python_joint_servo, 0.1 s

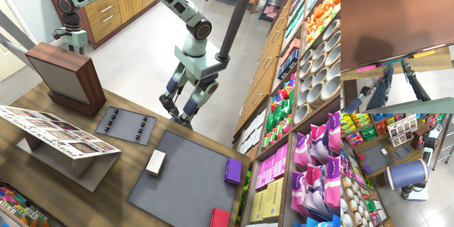R joints 8 43 -19 74 33 59 -74, 659 -144 1028, 23 19 -95, 61 -79 0, 30. Torso joints 397. Base. Camera 669 684 1656, -35 -46 -82, -85 52 7
arm.servo_j([0.141, 0.757, -0.326, 1.284, 0.568, 1.038, -1.295])
arm.gripper.move(0.030)
torso.move(0.397)
base.move(0.000, 0.000, 0.000)

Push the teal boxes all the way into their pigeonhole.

arm.servo_j([0.146, 0.749, -0.325, 1.297, 0.570, 1.034, -1.304])
